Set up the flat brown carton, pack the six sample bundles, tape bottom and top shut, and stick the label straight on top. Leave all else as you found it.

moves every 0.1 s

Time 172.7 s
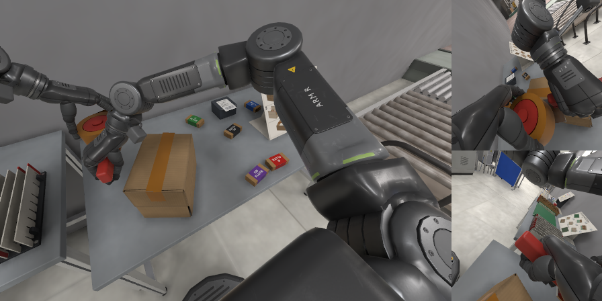C547 R427597317497600491414493449000t531560609i520544615m506532577r492526576l476528574e523531339 L412578347503600501421503438096t515510623i521393623m504394625r487397621l472400604e394556262 E468546

Lt501463502i499528505m500523499r501510502l500501501
R500497499 Lt501460503i499530506m500524500r501510502l501505502
hold
Lt501457503i499527505m501521500r502507501
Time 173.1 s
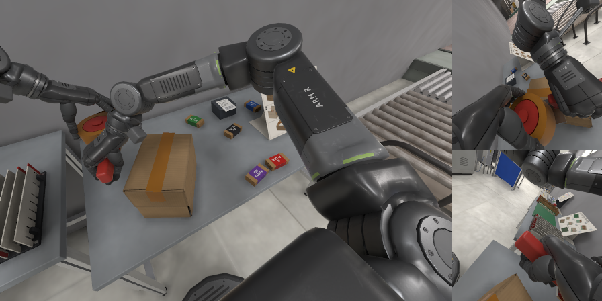C547 R427597317497600491414492450000t531560609i520544615m506532577r492526576l477528574e522531339 L412578347503600501421503439096t515514622i521395624m504397625r487399622l473406607e394556262 E468546

Lt501453504i499525505m501518500r502505501
hold
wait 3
Rt508480510i501514507m500503510r499504511l502506509
Rt510475508i500514507m500504511
